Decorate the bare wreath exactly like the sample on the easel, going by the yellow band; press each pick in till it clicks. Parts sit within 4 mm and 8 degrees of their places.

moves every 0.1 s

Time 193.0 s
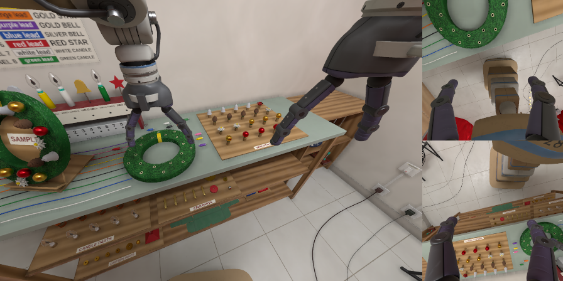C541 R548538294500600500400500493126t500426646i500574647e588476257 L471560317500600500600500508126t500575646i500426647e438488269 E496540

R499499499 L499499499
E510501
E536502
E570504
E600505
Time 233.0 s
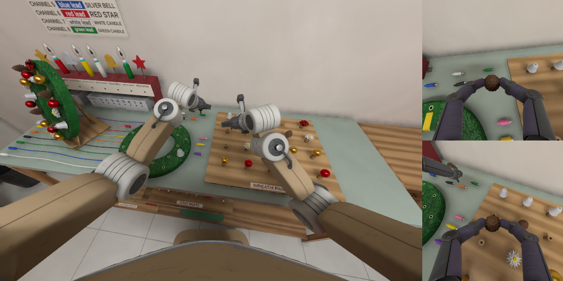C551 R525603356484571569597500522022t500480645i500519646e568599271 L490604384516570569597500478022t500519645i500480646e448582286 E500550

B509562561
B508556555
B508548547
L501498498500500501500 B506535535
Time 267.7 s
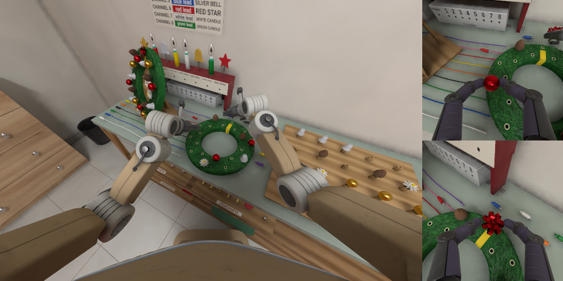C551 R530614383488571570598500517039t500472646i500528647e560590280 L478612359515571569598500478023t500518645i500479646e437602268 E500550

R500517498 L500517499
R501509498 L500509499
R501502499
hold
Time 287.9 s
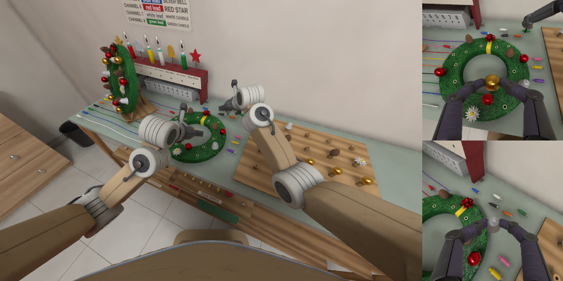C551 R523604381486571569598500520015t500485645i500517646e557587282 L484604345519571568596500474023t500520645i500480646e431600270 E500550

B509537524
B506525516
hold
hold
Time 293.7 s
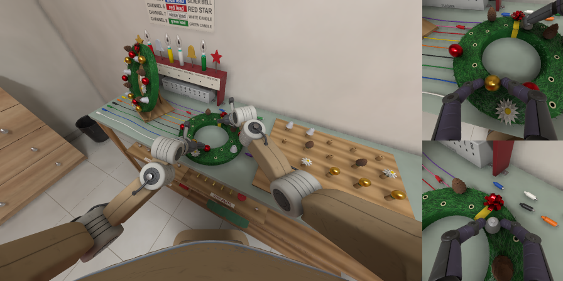C551 R522622383485571569598500520029t500478645i500523646e555591279 L483622346518571568597500474032t500524645i500476646e431606260 E500550

R507469497500501500500t500493501i500505501 L499470505t500501500
R516468497500502500500t500497501 L498469515500499500500t500502501i500498501
R531478496499504500500t500500501 L495478528500498500500t500503501i500498501
R543490494499506499500i500499500 L493490538499497501500i500498501
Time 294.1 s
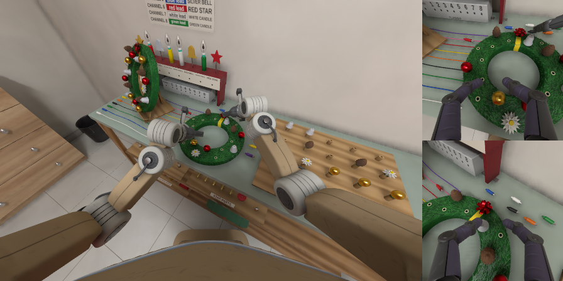C551 R532612382488571569599500516037t500473646i500527647e558591279 L482612354517571568597500476036t500527646i500474646e435603266 E500550

R548497493499507499500 L493498542
R544499493499506500500 L493499540500498501500t500501500i500499500
R536499494499505500500 L494499532500498500500
R525499495499504499500 L496498522
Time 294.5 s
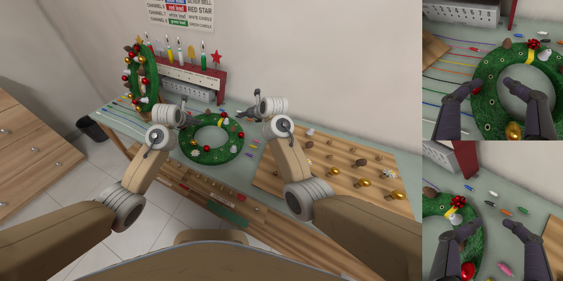C551 R548612379494572569600500509036t500474646i500526647e564595276 L479612369515572567598500479038t500528646i500473647e445597272 E500550

R512498497 L498498511
R504499498
hold
R500499499
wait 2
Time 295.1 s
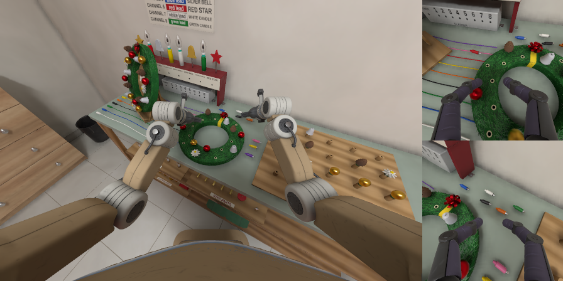C551 R550612379495572569600500507036t500474646i500526647e566595276 L479612371514572568598500479038t500528646i500473647e446596274 E500550

L498499499
hold
L498499499
hold
hold
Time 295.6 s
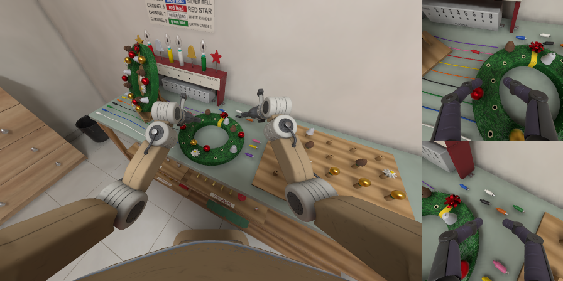C551 R550612379495572569600500507036t500474646i500526647e566595276 L478612372514572568598500479038t500528646i500473647e446596274 E500550

hold
B500499497
B500494488
B499486475
B498478460
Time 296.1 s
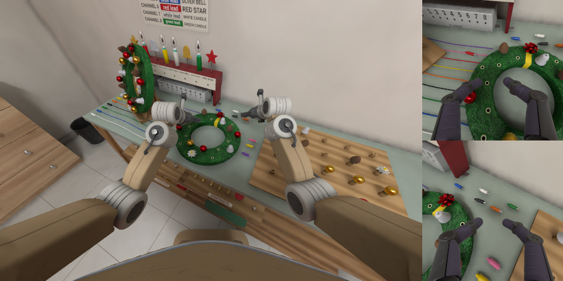C551 R551612379496572569600499507036t500474646i500526647e567595276 L479613372515572568598500479038t500528646i500473647e448596274 E500550

B498472449
B497466438
B497461430
B496458423
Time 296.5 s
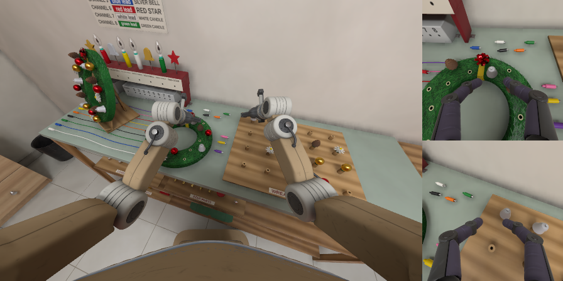C551 R551612379495572569600499507036t500474646i500526647e567595276 L479612371515572568598500479038t500528646i500473647e447596274 E500550

B496458422
B495457420
B496458424
B496461430
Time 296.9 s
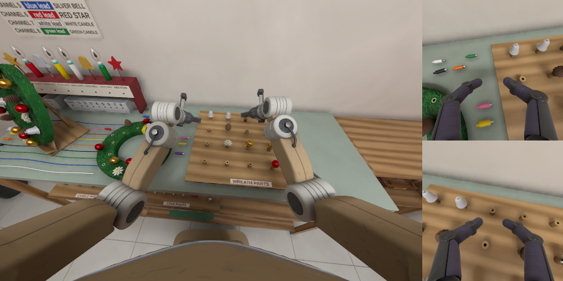C551 R550612379495572569600500508036t500474646i500526647e566595276 L478612371514572568598500479038t500528646i500473647e446596274 E500550

B497467439
B498472449
B499479462
B499486475
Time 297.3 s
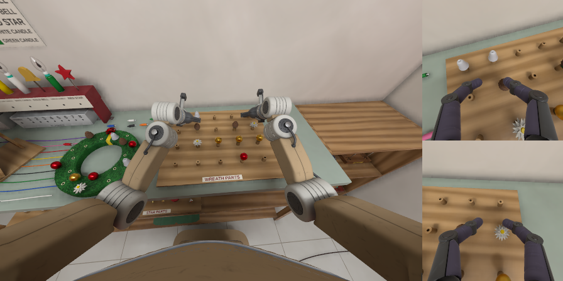C551 R550612379495572569600500508036t500474646i500526647e565595276 L478612372514572568598501479038t500528646i500473647e446596274 E500550

B499494489
hold
hold
hold
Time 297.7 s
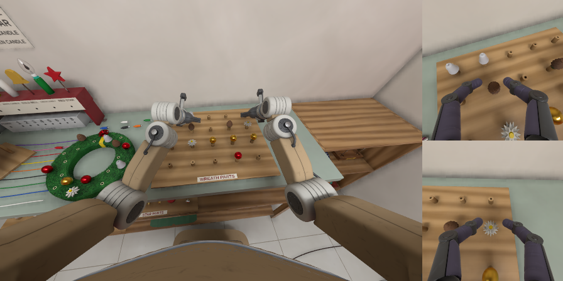C551 R550612379495572569600500508036t500474646i500526647e566595276 L478612372514572568598500479038t500528646i500473647e446596274 E500550

hold
hold
hold
R498506498501500500500t500494500i500505500 L500506498501500500500t500503500i500497500
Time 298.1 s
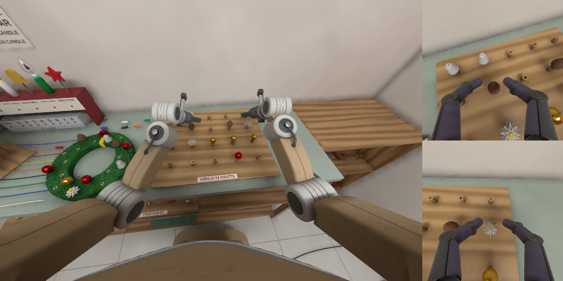C551 R550612379495572569600500507036t500474646i500526647e566595276 L478612372514572568598500479038t500528646i500473647e446596274 E500550

R496514497502500501500t500493500i500507500 L500513497502499499500
R496520497 L500518497
R498520498 L500518497
R500519499 L500517498
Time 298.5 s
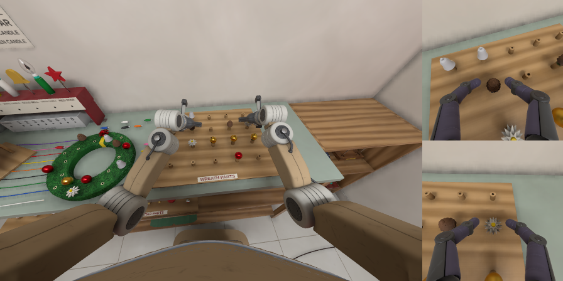C551 R549620379494571570600500507049t500467646i500532647e565598273 L478619371514571569598500480044t500531646i500470647e447598270 E500550

R500516499 L500515499
R500508499 L500507499
hold
R500498499501500500500
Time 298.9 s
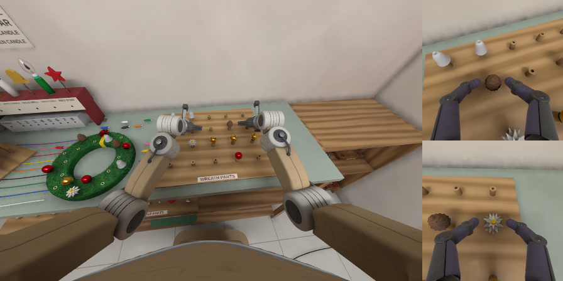C551 R549624379494571570600500508049t500467646i500533647e565598272 L479623371514571569598500480044t500531646i500470647e447599269 E500550

hold
L500499499
hold
hold
L501498499
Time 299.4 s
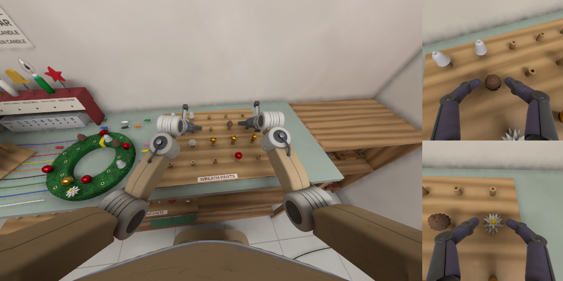C551 R549624379494571571600500508049t500467646i500533647e565599272 L479624371514571569598500480044t500531646i500470647e447599269 E500550

hold
L501498499
hold
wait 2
Rt500505500i500495500 Lt500495500i500505500
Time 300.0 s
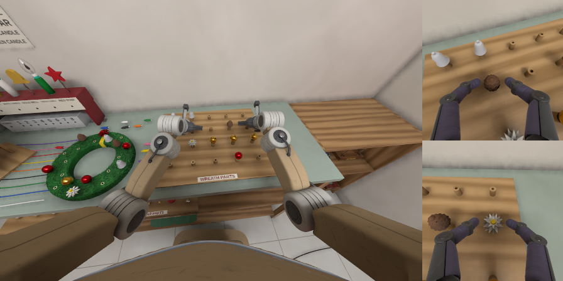C551 R549624379494571571600500508049t500467646i500533647e565599272 L479624371514571569598500480044t500531646i500470647e447599269 E500550

hold
Rt500506500i500495500 Lt500495500i500505500
Rt500506500i500495500 Lt500495500i500505500
Rt500506500i500495500 Lt500495500i500505500
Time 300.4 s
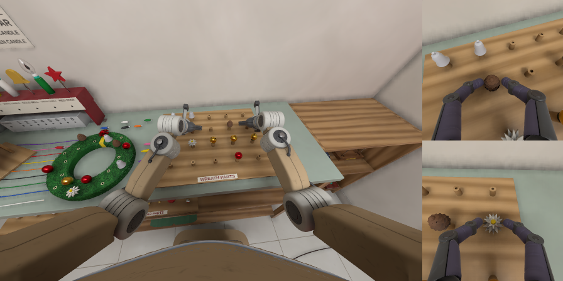C551 R549624379494571571600500508035t500475646i500527647e565599272 L479624371514571569598500480030t500523646i500476647e447599269 E500550

Rt500506500i500495500 Lt500495500i500505500
Rt500501500i500498500 Lt500495500i500505500
Rt500513495i500479493 Lt500494498i500509497
Rt500526488i500462481 Lt500482492i500528487
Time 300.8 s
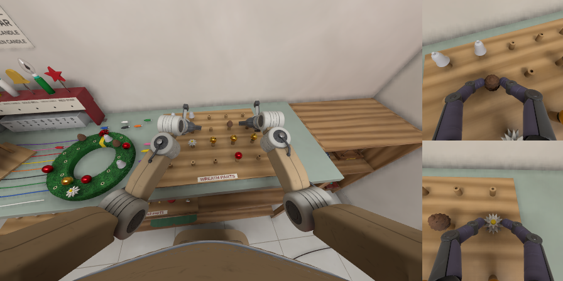C551 R549624379494571571600500508030t500478646i500524647e565599272 L479624371514571569598500480025t500520646i500479647e447599269 E500550

Rt500534481i500452470 Lt500471485i500543474
Rt500533482i500453471 Lt500468482i500546470
Ri500452471 Li500546470
R501495498t500532483 L500495499
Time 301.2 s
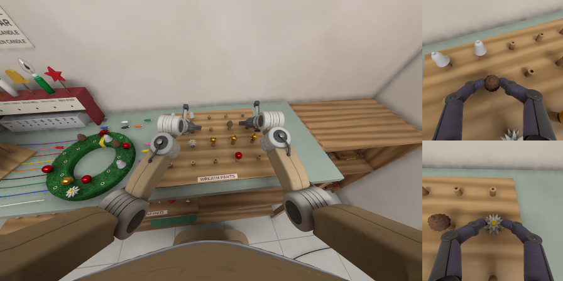C551 R549624379494570571600500508028t500479645i500524646e565599272 L479624371514571569598500480022t500518645i500480646e447599269 E500550

R501488498t500527487i500458478 L500489498
R501482498t500521491i500466484 L500483499
R500479498t500515495i500474490 L499482499
R499472499t500515495i500475491 L499477499
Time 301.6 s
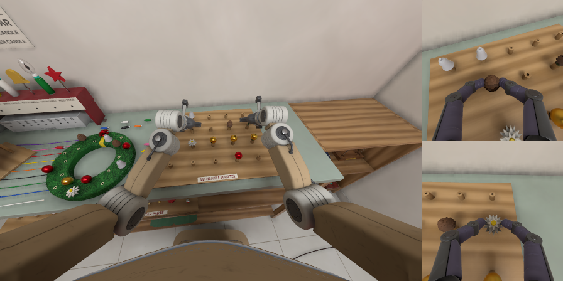C551 R549617378494570571600500508029t500478645i500524646e565598273 L479617371514571569598500480022t500518645i500480646e447598271 E500550

R498463499 L500469499
R489463494500498499500 L502466501
R473474485500495499500t500518493i500473489 L506470504
R465486481500494500500t500521491i500468486 L509480506500501500500
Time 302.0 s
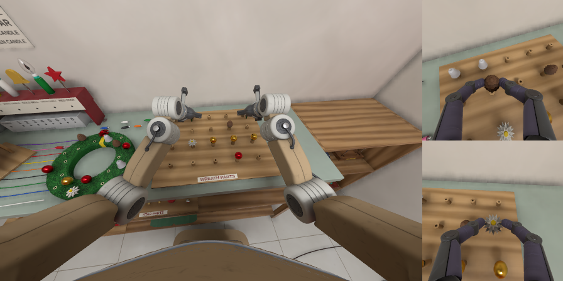C551 R542605375492570571599499512029t500478646i500524646e565595276 L481606372514571569598500480022t500518645i500480646e447594276 E500550

R469494483499494500500t500525489i500464483 L512489508500502500500
R479497489t500528487i500460479 L510495507
R490499494500498500500t500522491i500467485 L506497504
Rt500515495i500475491
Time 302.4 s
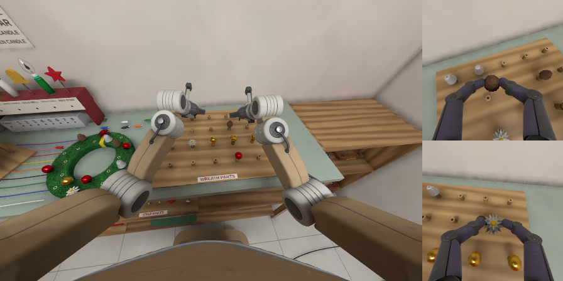C551 R535605371489571570599499516029t500479645i500524646e564596275 L484604375516571569598500478022t500518645i500480646e450591279 E500550

hold
hold
Rt500516494i500476491
hold
L499499498
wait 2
L499498499
hold
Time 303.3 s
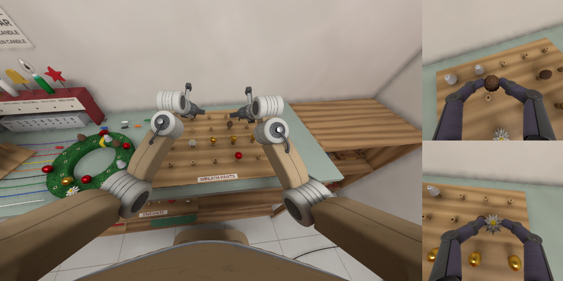C551 R535605371489571570599500516029t500478646i500524646e564596275 L484604375516571569598500478022t500518645i500480646e450591279 E500550

hold
Le496499503
Le492499504
hold
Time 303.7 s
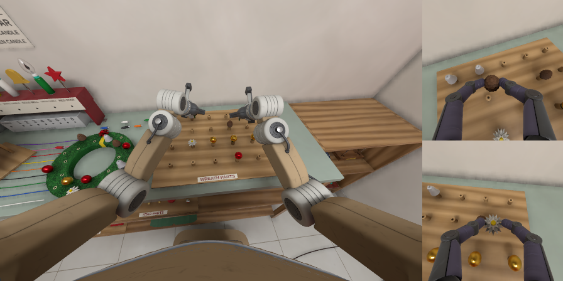C551 R535605371489571570599500517029t500478646i500524646e564596275 L484604375515571569598500478022t500518645i500480646e448591279 E500550

Le495498503
hold
hold
hold
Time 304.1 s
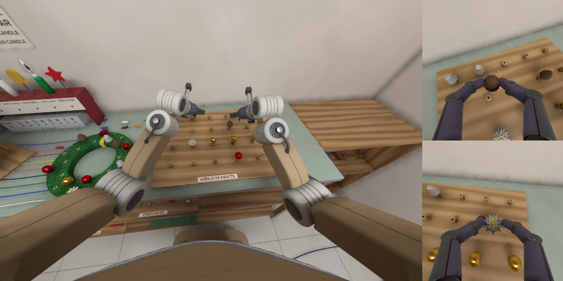C551 R535605371489571570599500516029t500478646i500524646e564596275 L484604375515571569598500478022t500518645i500480646e446591280 E500550

B500501501
B497506507
B493516517
B488527528
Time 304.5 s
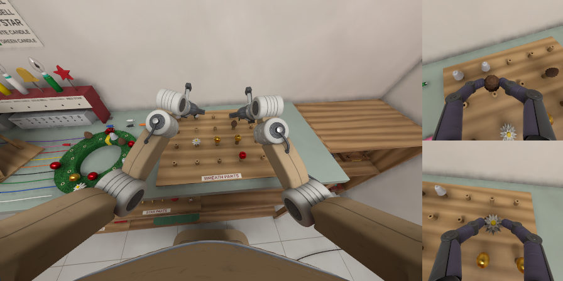C551 R534605371488571570599500517029t500478646i500524646e564596274 L483604375515571569598500478022t500518645i500480646e447591280 E500550

R496497498 B484537538
B480544546
B477551553
B474556559
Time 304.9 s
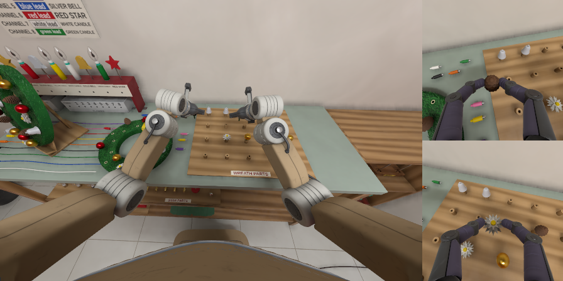C551 R535605371488571570599500517029t500478646i500524646e567596274 L483604375516571569598500478022t500518645i500480646e450591281 E500550

B473558562
B473558561
B473558560
B475555557
